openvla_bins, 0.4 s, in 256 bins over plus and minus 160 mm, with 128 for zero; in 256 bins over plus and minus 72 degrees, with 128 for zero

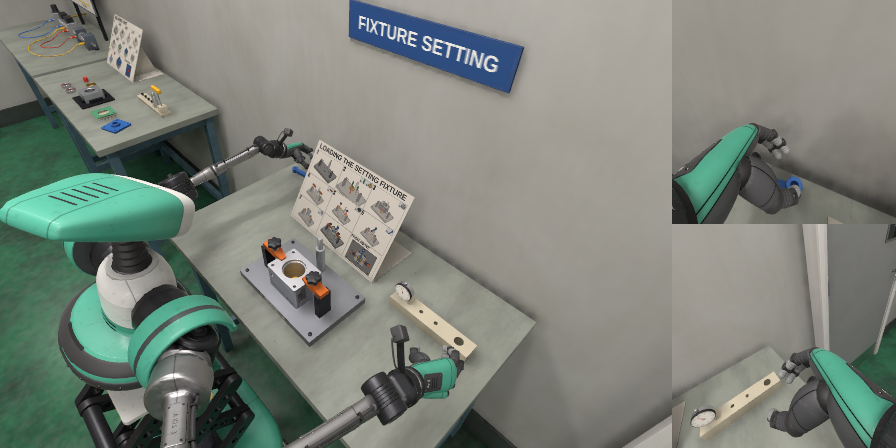R 202 270 820, 10 -5 99, 99 9 -9, 44, tips 15 17 124, 24 76 125, 7 77 125, -10 40 66, -22 39 59. L -92 -236 1518, 69 61 39, -19 67 -72, 46, tips 15 -16 124, 23 -77 125, 6 -77 125, -10 -40 66, -22 -39 60. Base. Camera 963, 0 -73 -68

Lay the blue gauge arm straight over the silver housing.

127 134 132 128 129 127 118 128 128 128 128 128 128 128 128 128 128 128 128 128 128 128 127 132 131 128 128 128 122 128 128 128 128 128 128 128 128 128 128 128 128 128 128 128 128 128 128
